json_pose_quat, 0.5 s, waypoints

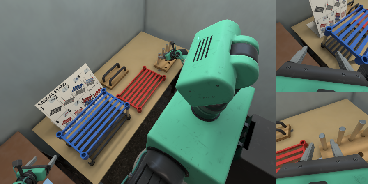R 502 -673 152, 80 -15 -59, -19 -98 0, 50. L 573 405 233, 46 -60 -65, -78 -62 1, 90. Base. Camera 83 291 1074, 33 -47 -82, -82 -57 0
{"right": {"position": [0.502, -0.673, 0.152], "rotation": [0.042, 0.887, -0.085, 0.452], "gripper": 0.050}, "left": {"position": [0.573, 0.405, 0.233], "rotation": [0.187, 0.819, -0.394, 0.373], "gripper": 0.090}, "base": [0.000, 0.000, 0.000]}

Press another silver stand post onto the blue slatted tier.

{"right": {"position": [0.544, -0.684, 0.122], "rotation": [0.044, 0.888, -0.084, 0.449]}}
